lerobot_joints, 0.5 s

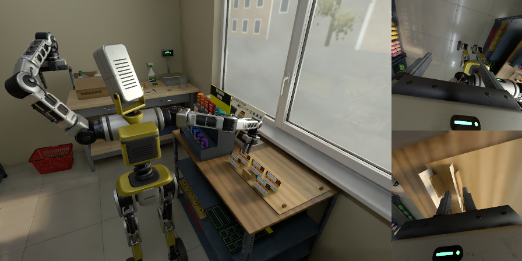R joints 95 130 -113 61 -78 86 -71, -48 -673 89, -1 26 -97, 1 -97 -26, 27. L joints 8 146 26 86 -29 115 -159, 271 298 584, 0 0 -100, 0 -100 0, 110. Torso joints 468. Base. Camera -947 116 874, 80 -37 -48, -43 -91 0
{"right_j1.pos": 95.1, "right_j2.pos": 129.6, "right_j3.pos": -113.0, "right_j4.pos": 60.6, "right_j5.pos": -78.5, "right_j6.pos": 86.1, "right_j7.pos": -70.8, "right_grip.pos": 25, "left_j1.pos": 8.2, "left_j2.pos": 146.2, "left_j3.pos": 26.2, "left_j4.pos": 85.9, "left_j5.pos": -28.6, "left_j6.pos": 115.4, "left_j7.pos": -158.9, "left_grip.pos": 100, "t1.pos": 467.7, "forward.pos": 0.0, "left.pos": 0.0, "turn_left.pos": 0.0}

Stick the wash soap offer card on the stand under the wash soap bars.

{"right_j1.pos": 95.2, "right_j2.pos": 129.7, "right_j3.pos": -113.1, "right_j4.pos": 60.6, "right_j5.pos": -78.5, "right_j6.pos": 86.0, "right_j7.pos": -70.8, "right_grip.pos": 2, "left_j1.pos": 8.2, "left_j2.pos": 146.2, "left_j3.pos": 26.2, "left_j4.pos": 85.9, "left_j5.pos": -28.6, "left_j6.pos": 115.4, "left_j7.pos": -158.9, "left_grip.pos": 100, "t1.pos": 467.7, "forward.pos": 0.0, "left.pos": 0.0, "turn_left.pos": 0.0}
